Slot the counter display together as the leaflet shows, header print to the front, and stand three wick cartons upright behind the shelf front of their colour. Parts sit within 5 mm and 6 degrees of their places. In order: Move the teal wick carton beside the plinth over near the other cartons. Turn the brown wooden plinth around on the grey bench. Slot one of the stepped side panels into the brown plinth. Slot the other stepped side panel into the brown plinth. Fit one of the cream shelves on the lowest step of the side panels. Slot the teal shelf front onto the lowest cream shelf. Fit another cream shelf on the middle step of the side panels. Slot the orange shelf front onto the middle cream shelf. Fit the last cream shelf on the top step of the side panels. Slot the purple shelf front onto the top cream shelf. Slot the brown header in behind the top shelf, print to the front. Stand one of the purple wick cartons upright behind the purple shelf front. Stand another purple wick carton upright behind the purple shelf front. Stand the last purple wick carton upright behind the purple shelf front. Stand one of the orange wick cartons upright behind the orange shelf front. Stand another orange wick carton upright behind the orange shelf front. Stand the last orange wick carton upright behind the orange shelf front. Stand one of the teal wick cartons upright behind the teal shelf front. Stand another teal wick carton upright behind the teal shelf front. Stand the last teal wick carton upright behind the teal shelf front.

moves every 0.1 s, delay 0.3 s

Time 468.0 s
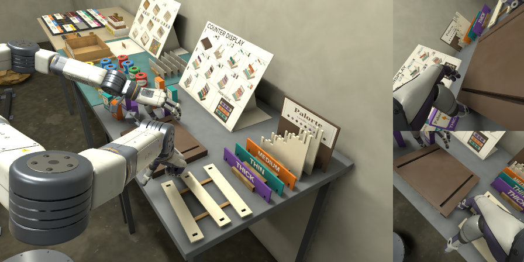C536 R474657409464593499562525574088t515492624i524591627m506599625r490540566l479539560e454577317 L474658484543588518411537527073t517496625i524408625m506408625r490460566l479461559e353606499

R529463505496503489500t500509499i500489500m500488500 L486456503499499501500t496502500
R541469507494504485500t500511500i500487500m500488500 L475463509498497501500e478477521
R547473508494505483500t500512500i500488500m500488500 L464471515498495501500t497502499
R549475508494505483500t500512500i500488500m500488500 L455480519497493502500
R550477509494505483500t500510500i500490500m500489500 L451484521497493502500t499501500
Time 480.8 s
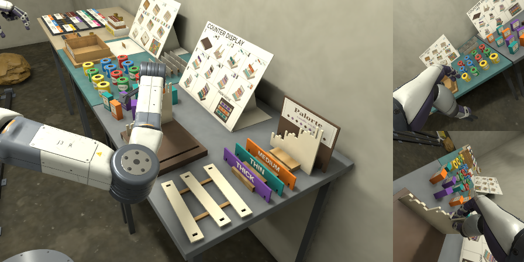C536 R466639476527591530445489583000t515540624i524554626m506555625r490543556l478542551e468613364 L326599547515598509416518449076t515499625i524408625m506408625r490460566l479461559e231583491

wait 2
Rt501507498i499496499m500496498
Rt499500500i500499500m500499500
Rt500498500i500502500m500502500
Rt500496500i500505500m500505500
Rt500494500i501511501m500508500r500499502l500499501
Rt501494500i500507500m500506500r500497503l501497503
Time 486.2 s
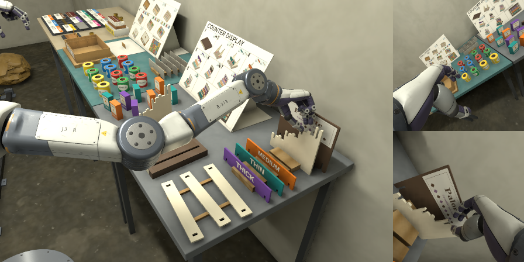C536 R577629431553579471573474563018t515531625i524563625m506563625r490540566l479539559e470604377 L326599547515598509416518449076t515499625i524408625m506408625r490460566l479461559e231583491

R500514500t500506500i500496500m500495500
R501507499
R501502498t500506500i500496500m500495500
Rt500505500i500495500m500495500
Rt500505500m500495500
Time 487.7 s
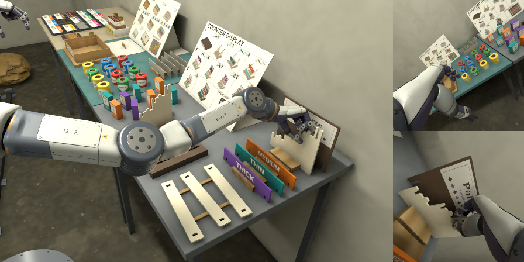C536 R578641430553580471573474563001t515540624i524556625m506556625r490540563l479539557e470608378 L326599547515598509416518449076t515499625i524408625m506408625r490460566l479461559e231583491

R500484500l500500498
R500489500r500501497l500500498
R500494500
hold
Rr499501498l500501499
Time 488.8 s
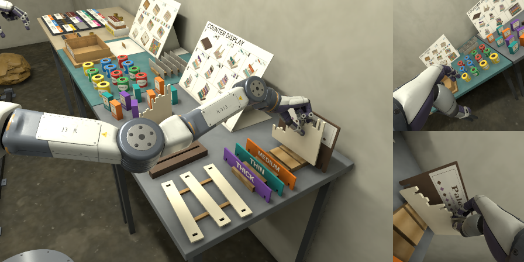C536 R577633430553579471573474563000t515540625i524555625m506555625r490542556l479541551e470605377 L326599547515598509416518449076t515499625i524408625m506408625r490460566l479461559e231583491

R457481501499484501500
R450480502499481501500
R447482503499480501500
R446485503499480502500e493482456
R446488504498480502500e492479460
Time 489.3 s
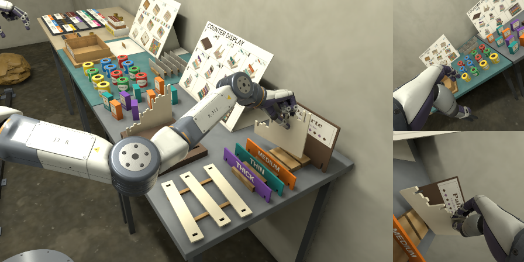C536 R563627431558579481560475576000t515540625i524555625m506555625r490543555l478542550e470606362 L326599547515598509416518449076t515499625i524408625m506408625r490460566l479461559e231583491

R447492503498480502500
R446496504499479502500
R446498504499479502500
R448499504499480502500
R450499504499480502500
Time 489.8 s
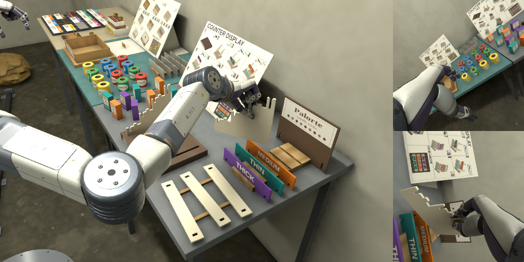C536 R537621434560580499530478593000t515540625i524555625m506555625r490543555l478542550e466598340 L326599547515598509416518449076t515499625i524408625m506408625r490460566l479461559e231583491

R454501503498479502500
R460503503498479501500
R467506502499479501500
R473507502499480502500
R477508501499480502500
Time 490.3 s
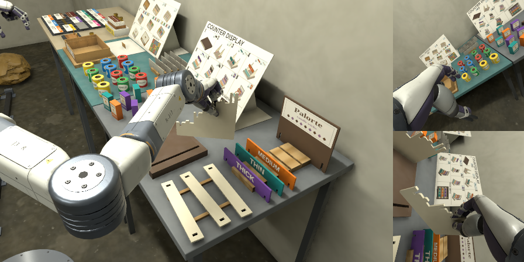C536 R514620436556581516500481598000t515540625i524555625m506555625r490543555l478542550e461589327 L326599547515598509416518449076t515499625i524408625m506408625r490460566l479461559e231583491

R480509501499480502500
R482510501499480501500
R482510501499479501500
R483511502498480501500
R484512501498481501500
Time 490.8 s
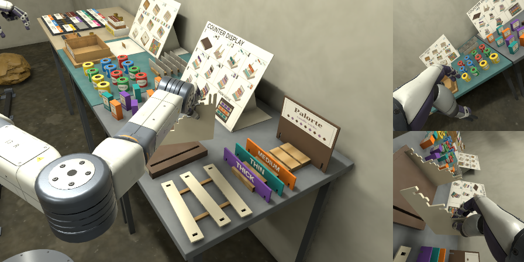C536 R499624437546583532467483593000t515540625i524555625m506555625r490543555l478542550e459585324 L326599547515598509416518449076t515499625i524408625m506408625r490460566l479461559e231583491

R488513501499485501500
R493515500500492501500
R497513500500497500500
hold
hold
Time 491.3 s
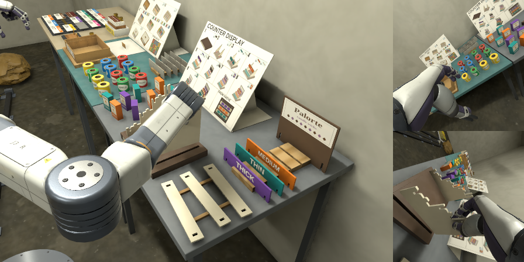C536 R490630438532584543438484577000t515540625i524555625m506555625r490543555l478542550e460588326 L326599547515598509416518449076t515499625i524408625m506408625r490460566l479461559e231583491

hold
R501502500499500500500
R501504499
R501505499
R500505500
R500504500
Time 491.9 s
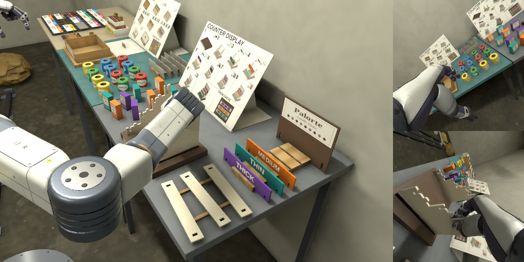C536 R490633438532584543437485576000t515540625i524555625m506555625r490543555l478542550e460589326 L326599547515598509416518449076t515499625i524408625m506408625r490460566l479461559e231583491

R501504501
R502503501
R502503501
hold
hold
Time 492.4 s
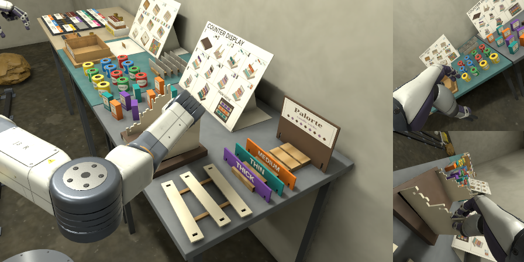C536 R491636438532585543437485576000t515540625i524555625m506555625r490543555l478542550e460589327 L326599547515598509416518449076t515499625i524408625m506408625r490460566l479461559e231583491

hold
R501500502
R502501503
R502502502
R500504500500501499500
R498505499
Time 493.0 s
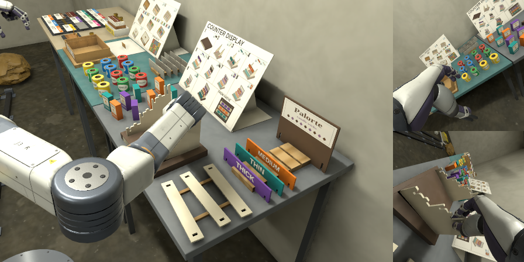C536 R491636438532585543437485576000t515540625i524555625m506555625r490543555l478542550e461590327 L326599547515598509416518449076t515499625i524408625m506408625r490460566l479461559e231583491

R497506498501500498500
R497506498501500497500
R497506498501500497500
R497505498501500498500
R498504499
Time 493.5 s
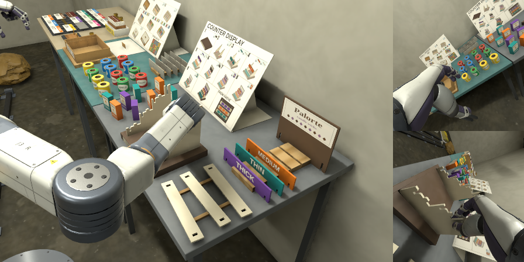C536 R491638439533584543437485576000t515540625i524555625m506555625r490543555l478542550e461590327 L326599547515598509416518449076t515499625i524408625m506408625r490460566l479461559e231583491

Rt502515495i498493497
hold
hold
Rt501508498i500497499m500497499
Rt500500499i501500500m500500501
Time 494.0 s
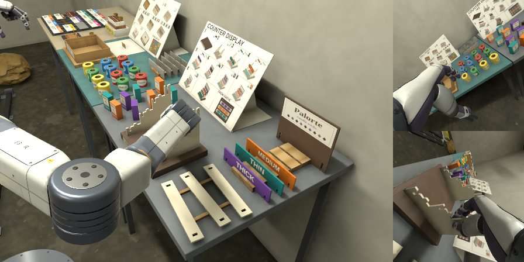C536 R490640438536582544437486576000t515540625i523555625m506555625r490543555l478542550e460589326 L326599547515598509416518449076t515499625i524408625m506408625r490460566l479461559e231583491

Rt500498500i500502500m500502500
Rt500496500i500504500m500504500
Rt500493500i500507500m500507499r500499502l500499501
Rr500496504l501498505
Ri500503500m500503499r500499505l500499504
Rt500499499m500501500r500497505l501498504
R500496500r500500506l500499504
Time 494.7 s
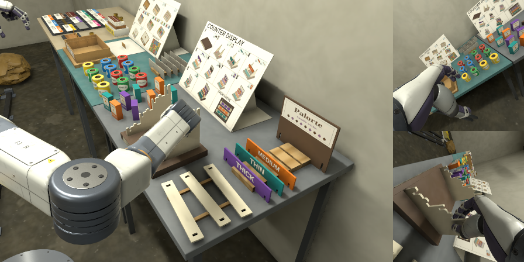C536 R490641438536582544437486576012t515534625i524561625m506560625r490543556l478541551e460589326 L326599547515598509416518449076t515499625i524408625m506408625r490460566l479461559e231583491

R500491500l501499504
R500481499501501500500l500500503
R500471499501503501500r500500502
R500469498500507502500l500500501
R500477498499512504500
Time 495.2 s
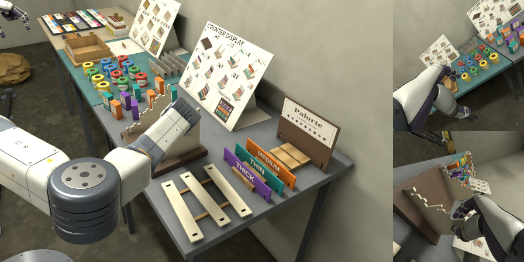C536 R490638438536582544437486576016t515532624i524562625m506562625r490540565l479539558e460589326 L326599547515598509416518449076t515499625i524408625m506408625r490460566l479461559e231583491

R500486497499517506500
R500494497500519507500
R501497496500519506500
R500497496500518506500
R500497495500519506500
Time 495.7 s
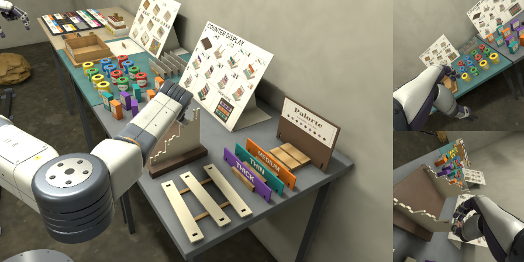C536 R490627437538585537453483587016t515532624i524562625m506562625r490540566l478539559e458584323 L326599547515598509416518449076t515499625i524408625m506408625r490460566l479461559e231583491

R500498494500519507500
R500499493500519507500t500487500i500513500m500513500
R500500491500519507500t500485500i500514500m500514500
R500502487500519506500
R500504484500518506500t500494500i500505500m500505500
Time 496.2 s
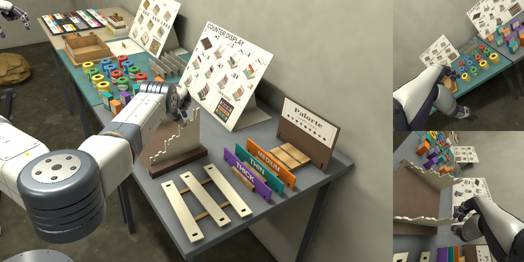C536 R490626434539589524485480597016t515531624i524562625m506563625r490540566l478539559e456580320 L326599547515598509416518449076t515499625i524408625m506408625r490460566l479461559e231583491

R500507478500518506500
R499510473500519507500e487485487
R499514466500519507500
R499518459500519506500
R498521456499519506500
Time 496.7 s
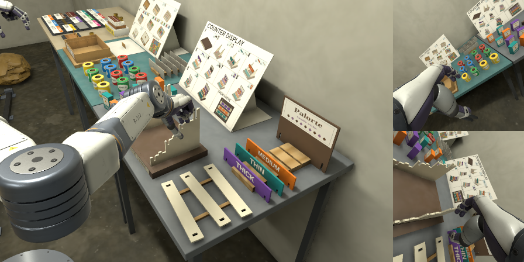C536 R490628425535593512519480596045t515517624i524576625m506577625r490540566l478539559e453574317 L326599547515598509416518449076t515499625i524408625m506408625r490460566l479461559e231583491

R498520459499518507500
R499520465500518507500
R501520470500519507500
R501519475499519506500
R501519477499519506500
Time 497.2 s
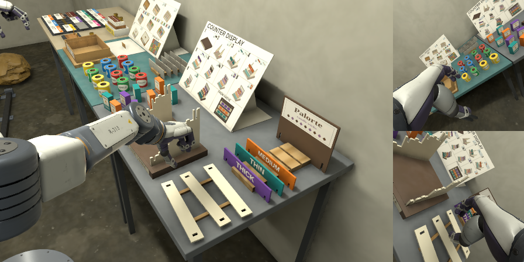C536 R489637406527596503548484586045t515517624i524576625m506577625r490540566l478539559e443565309 L326599546515598509416518449076t515499625i524408625m506408625r490460566l479461559e231583491

R501519479499519506500
R501519481500518506500
R502518483500518506500
R502517483499517506500
R501514486499514505500
